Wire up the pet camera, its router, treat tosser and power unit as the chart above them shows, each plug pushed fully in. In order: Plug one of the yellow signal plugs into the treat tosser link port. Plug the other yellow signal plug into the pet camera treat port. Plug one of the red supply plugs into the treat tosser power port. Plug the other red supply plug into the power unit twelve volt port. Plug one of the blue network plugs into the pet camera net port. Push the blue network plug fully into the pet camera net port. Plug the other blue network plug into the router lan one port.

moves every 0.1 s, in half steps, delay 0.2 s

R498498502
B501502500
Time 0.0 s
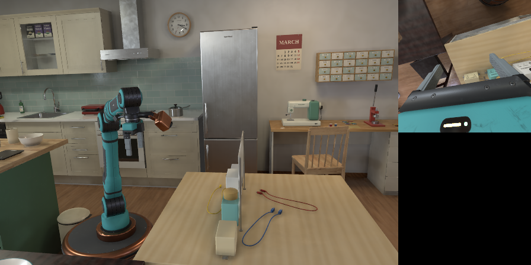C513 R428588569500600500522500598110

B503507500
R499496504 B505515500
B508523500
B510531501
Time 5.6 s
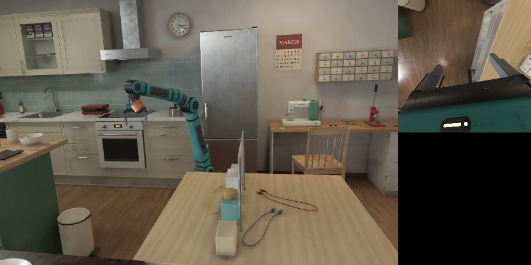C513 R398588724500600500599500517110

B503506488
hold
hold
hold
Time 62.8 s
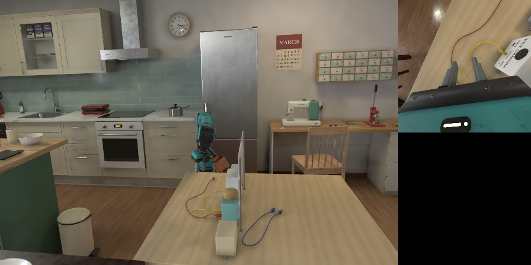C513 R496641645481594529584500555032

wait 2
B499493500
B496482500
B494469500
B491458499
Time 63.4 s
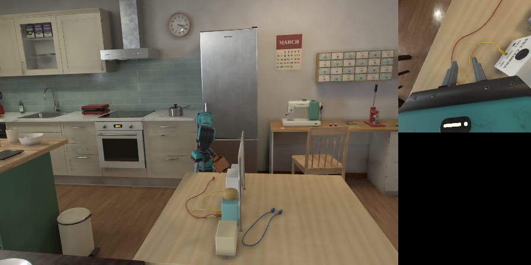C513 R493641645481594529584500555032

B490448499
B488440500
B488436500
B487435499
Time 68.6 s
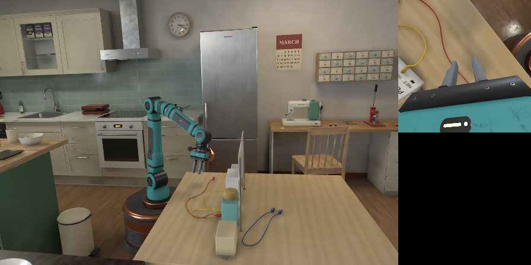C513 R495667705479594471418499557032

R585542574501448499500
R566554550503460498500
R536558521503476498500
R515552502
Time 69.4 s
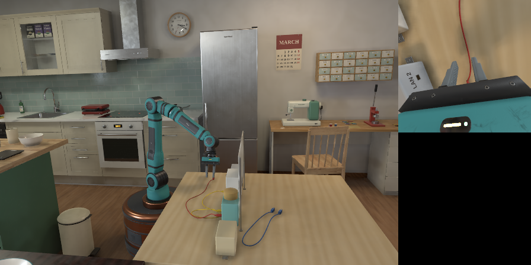C513 R512681719492594467403500524032

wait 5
R496498500
hold
hold
hold
hold
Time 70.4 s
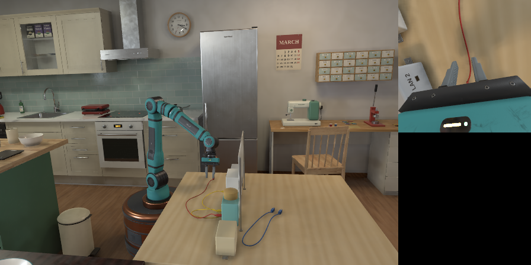C513 R511681718492594467403500524032

R496480505500506500500
R493464508500518500500
R484454513499544498500
R474456519499570498500
R466460522499592498500
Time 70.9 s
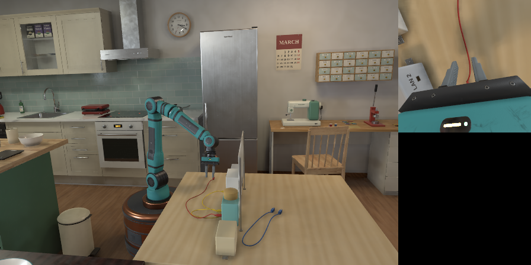C513 R511678719490594468404500529032

R462464526500604500500
R462466525500610500500
R465468527500610500500
R470472525499610502500
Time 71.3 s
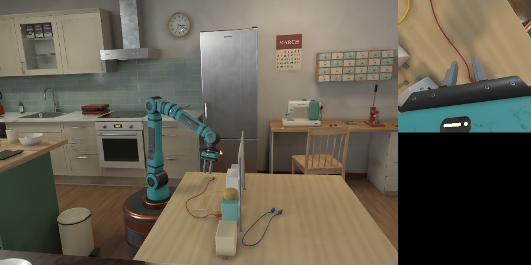C513 R506672722476594476431501572032

R476474524499610502500
R485480522500610500500
R495484522500610500500
R504492522500610500500
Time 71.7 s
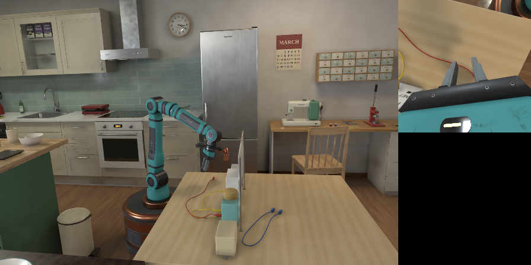C513 R502668726467594492479501598032

R513496519500610500500
R522502515502610499500
R531504514502610499500
R540510513501610499500
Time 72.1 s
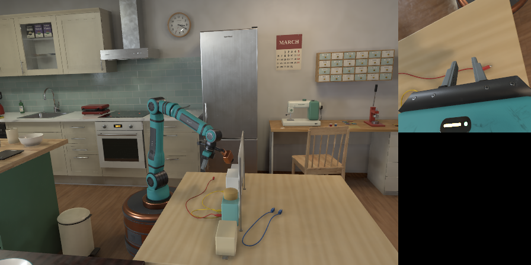C513 R502667729470594516548501588032

R544514513500610500500
R549518514500610500500
R548522514500608500500
R544534517500594498500
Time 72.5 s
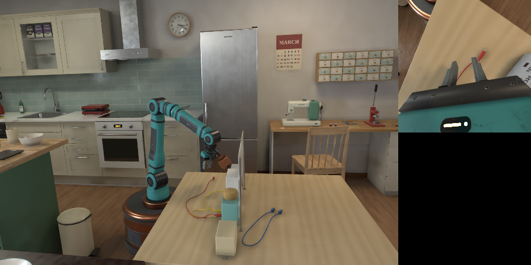C513 R509669731486594530591500542032

R537546521500576498500
R522552522500548498500
R512548519
R503534514
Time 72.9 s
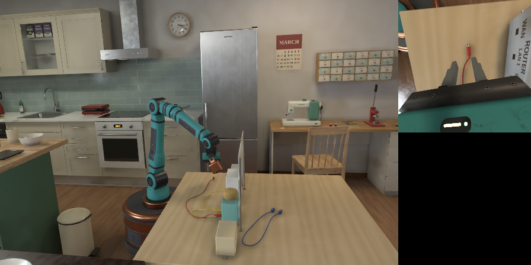C513 R516675734503594534600500491032

R501516508500502500500
hold
hold
hold
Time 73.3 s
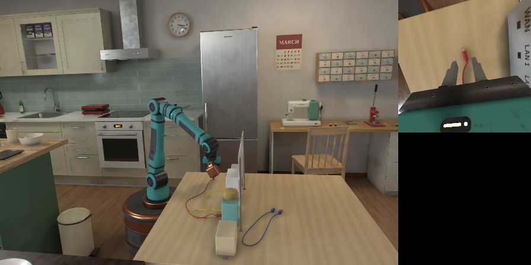C513 R517681736505594533599500484032

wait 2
R500510504
R501522508499498498500
R503536512
R502542514499496498500
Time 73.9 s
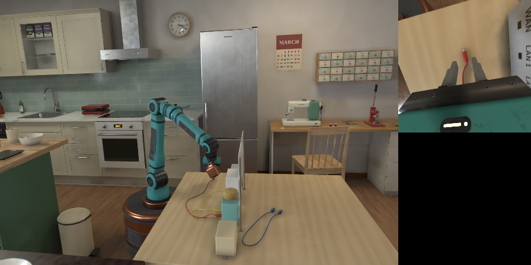C513 R518682736505594533599500485032

R502538514
R501532513
R499518509
hold
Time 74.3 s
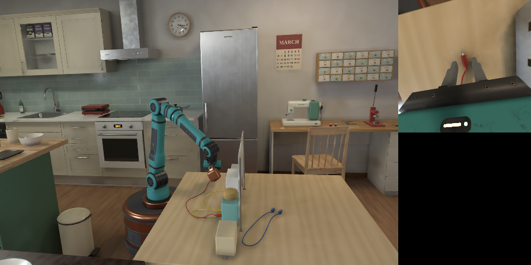C513 R518689739505594533599500486032

hold
hold
R498498501500500500467
hold
hold
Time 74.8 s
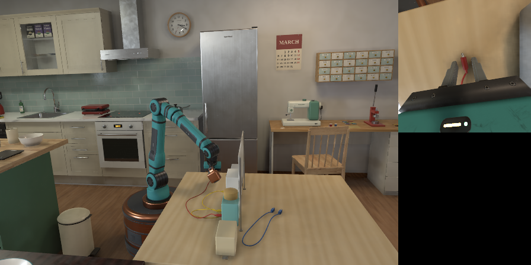C513 R518690739505594533599499486032

hold
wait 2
R498476501
R497454499
R495426483499504498500
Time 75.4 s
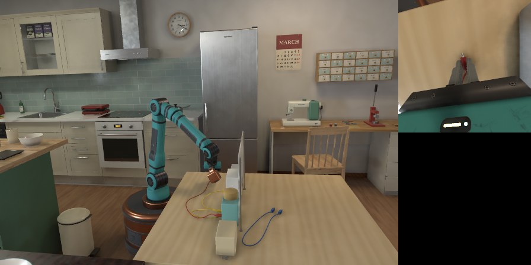C513 R518690739505594533599500486011

R492410458499510496500
R488414421497520493500
R484426390498526490500
R480442369497532488500
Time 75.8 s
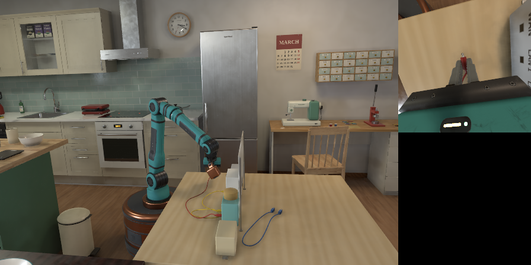C513 R518679735507594533599498483011

R478454359496532488500
R477462354496534489500
R476470351494534487500
R478478349493536487500
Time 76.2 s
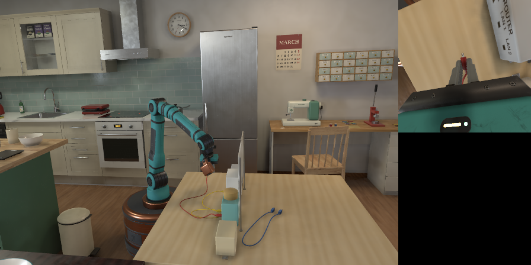C513 R515670714519594529594492467011

R477486347493536488500
R479492347491536490500
R477496347491536489500
R477496348489536488500
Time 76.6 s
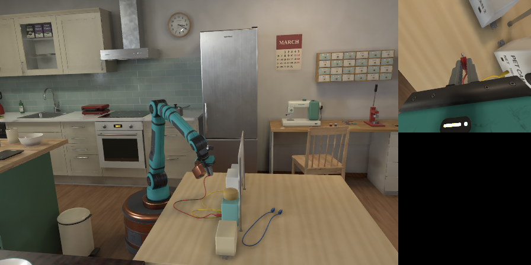C513 R512666689530593522585485449011

R476498348489538488500
R476498348488538489500
R478498347489538491500
R477498346489536492500
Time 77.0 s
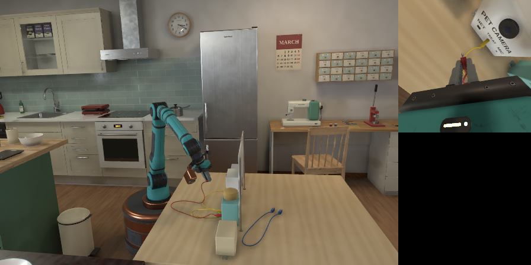C513 R508666664539591510571477434011

R477498348488536492500
R476498346486536492500
R478498349486536491500
R479498346486536492500
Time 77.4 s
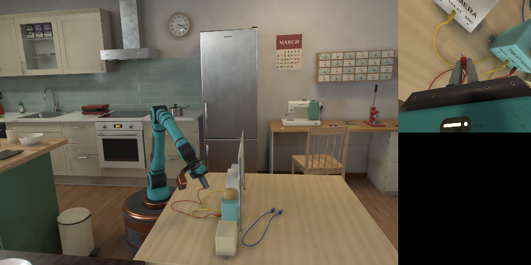C513 R504666638544590497555470422011

R478496348487536493500
R478496347487538494500
R477498347484538494500
R480500347484538495500
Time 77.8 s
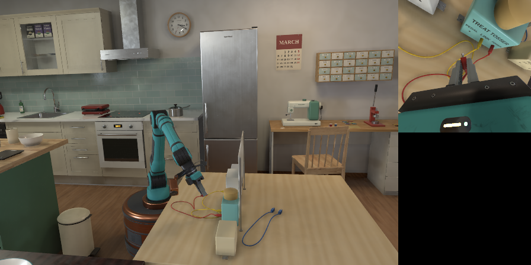C513 R501666613545587482537463415011

R480502346484536496500
R478506347486536497500
R479514347485536496500
R478522349485536497500
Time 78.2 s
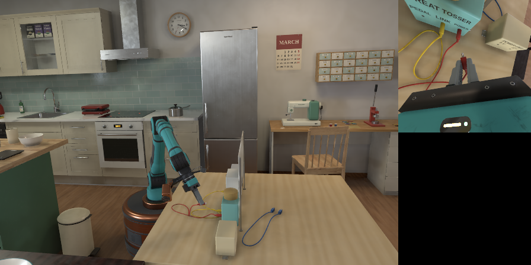C513 R497666588542584466518455412011

R481532352483536499500
R481540356483536500500
R486548360485534500500
R497548376487530500500
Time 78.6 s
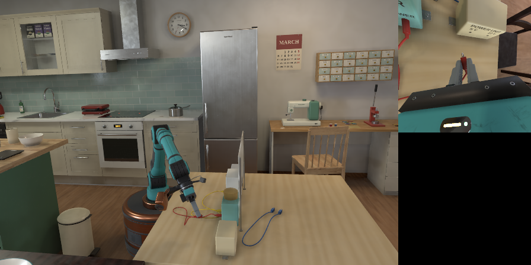C513 R493670563534581452501449414011

R514546394489524502500
R531534428491516501500
R542522459
R534510486
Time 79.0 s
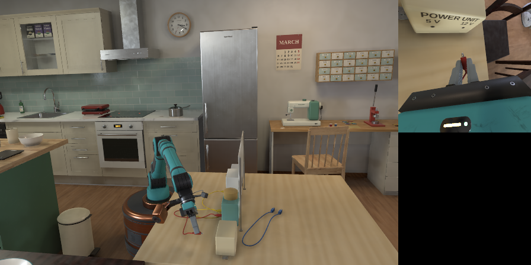C513 R493678543525578442487444418011

R520502496
hold
hold
hold
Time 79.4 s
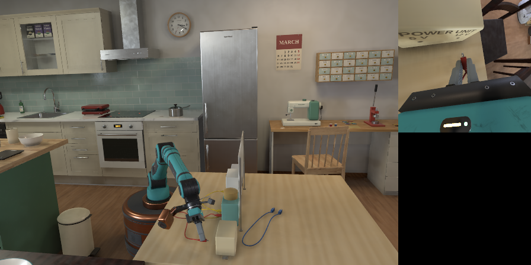C513 R498681539523577440485442420011

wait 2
R507498502
R516500500500500497500
R523502499
R524502498
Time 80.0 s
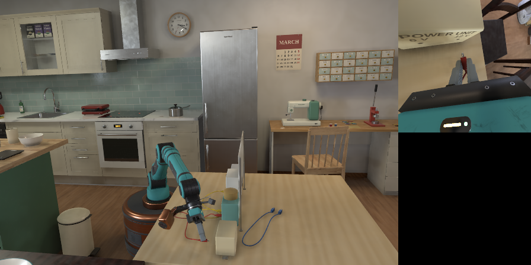C513 R500681539524577440485442420011

R526500499
R527498498
R523496499
R517496498499500498500
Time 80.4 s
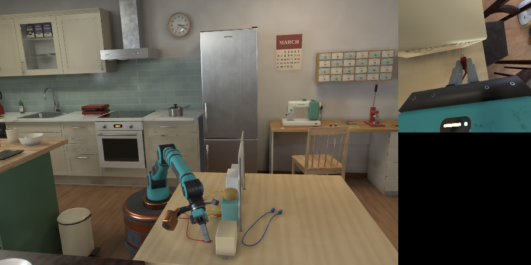C513 R504682538524577441485442420011

R514496498499500496500
R513496499
R514496498499500496500
R516496499499500496500
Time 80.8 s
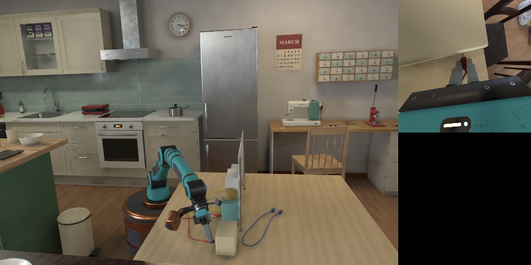C513 R506682538525576440484442420011

R517496498
R517496498
hold
hold
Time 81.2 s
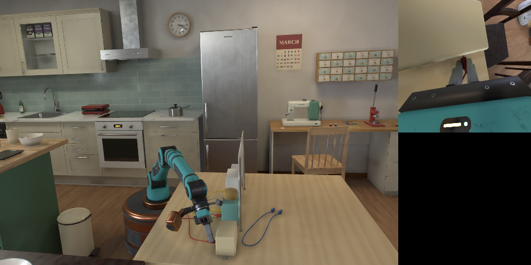C513 R508682538525576440483443420011

hold
R501494501500498500500
R496494501500498503500
hold
R497494503
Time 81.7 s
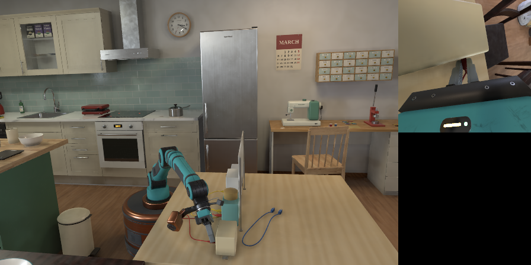C513 R508682538525576440484443420011

hold
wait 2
R500496503500500500518
hold
hold
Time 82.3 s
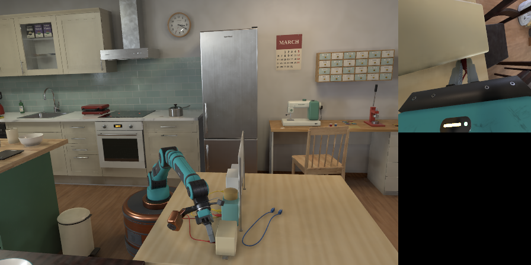C513 R508682538524577441485442420011

R496496501
R491488508
R486472520
R476454542500498500500
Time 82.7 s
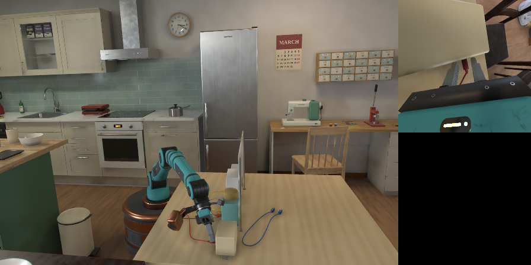C513 R508682538524577441485443420029

R463440567502496499500
R449436591504492499500
R437444611509486498500
R430456626514482498503
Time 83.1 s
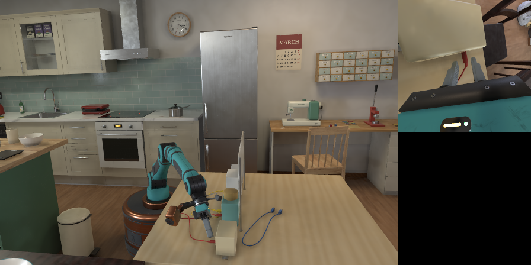C513 R504675544525577441486443419029

R426466635517478499500
R424470638517478500500
R423470639517476501500
R423472640518476499500
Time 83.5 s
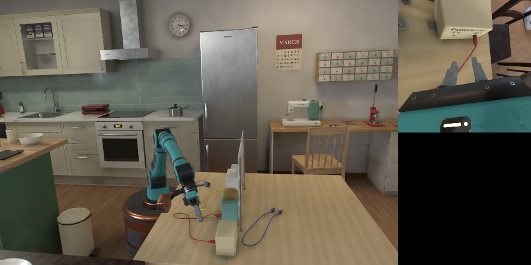C513 R493668564531580449493448415032

R421472638518476500500
R423472639518476501500
R423472639519476504500
R424472639518476503500
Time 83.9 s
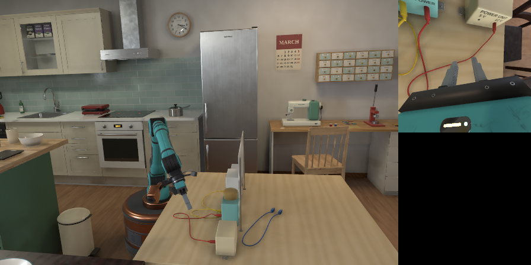C513 R481664587538584461505456410032

R423472638518476503500
R423472639517476504500
R422472639517476505500
R423472638517476506500
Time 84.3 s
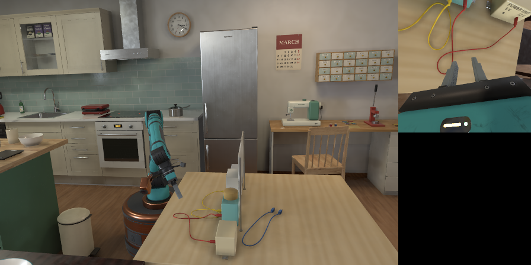C513 R468660609541587474517464408032

R423472638517476506500
R424472639516476507500
R424472639518476508500
R424472638518476507500
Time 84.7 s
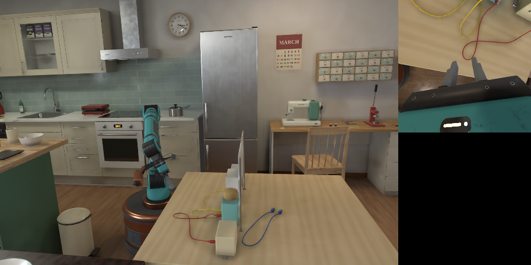C513 R456656632541590487530473409032

R422470637518476507500
R423470638515476508500
R423470638515478508500
R423472638515478509500
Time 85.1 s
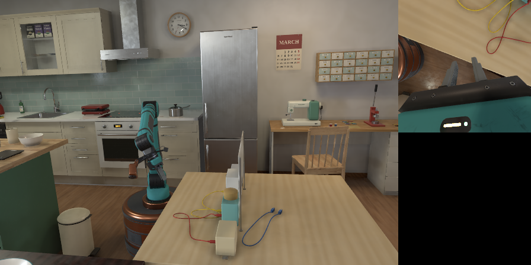C513 R444652654539592500543482411032

R422472638512480509500
R424472635512480509500
R425472632512482510500
R432474623510484508500
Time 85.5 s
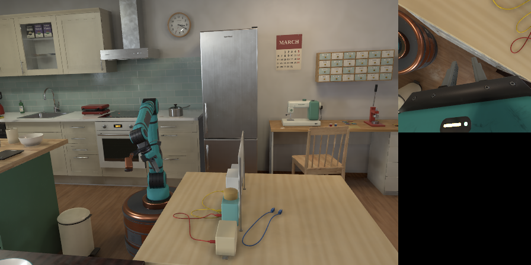C513 R431647677535593511554490416032

R439476610510486508500
R449478592508488507500
R459480572506488507500
R471484551505492504500
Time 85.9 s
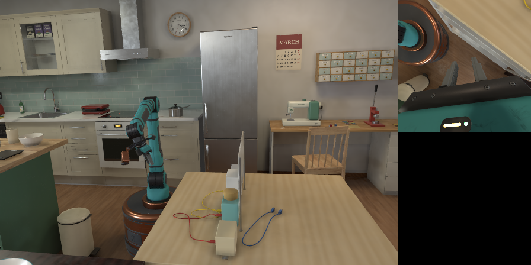C513 R420643696530594518561496421032

hold
hold
hold
hold
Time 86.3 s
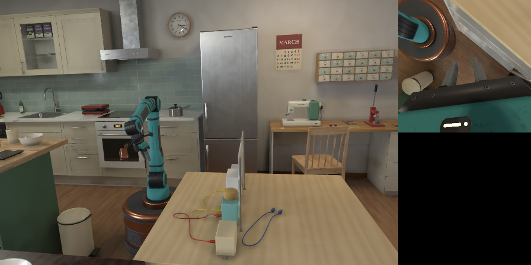C513 R416641704527594522564499423032

R499498502
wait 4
R501498503
hold
hold
R501498503 B498503499
B493512495
B485526489
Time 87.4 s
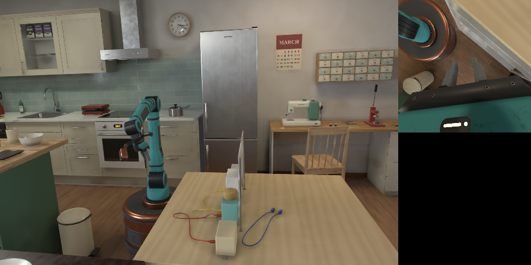C513 R416642704527594522564500423032

B478539483
B473547480
B471551478
B472550478
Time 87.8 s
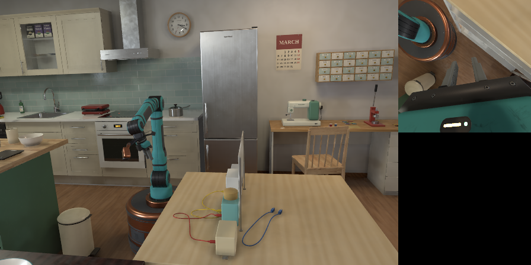C513 R422641713528594521561500421032

B474546480
B479537484
B486525489
B494511495
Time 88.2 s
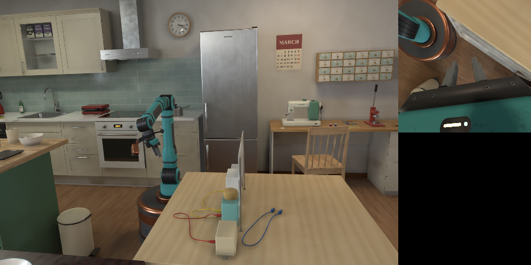C513 R433642725529594519557500418032

B499505498
R497498501 B500507498
B499514495
B498521493
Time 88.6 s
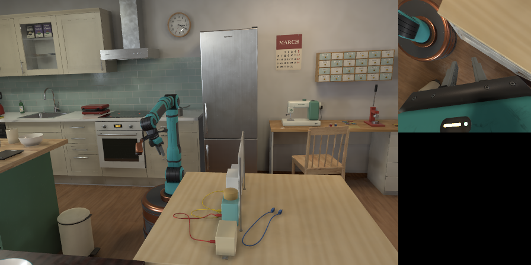C513 R436642728529594519555500417032

B497527491
B497533489
B497539486
B496544485
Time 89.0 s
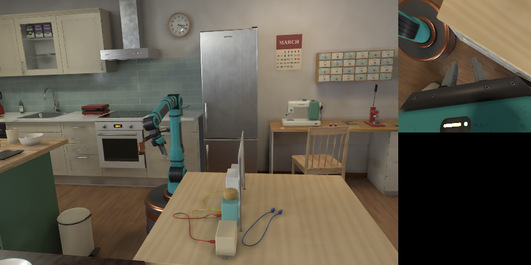C513 R442642729530594518553500415032

B496549483
B495554481
B495559480
B495562479
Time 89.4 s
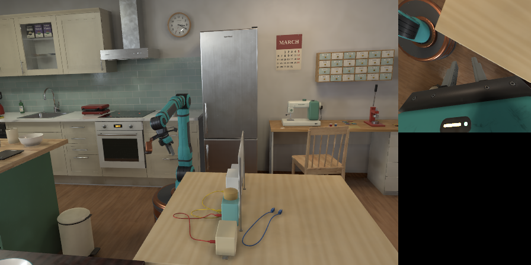C513 R455641731530594517549500413032

B495566477
B495569476
B495572475
B495573475
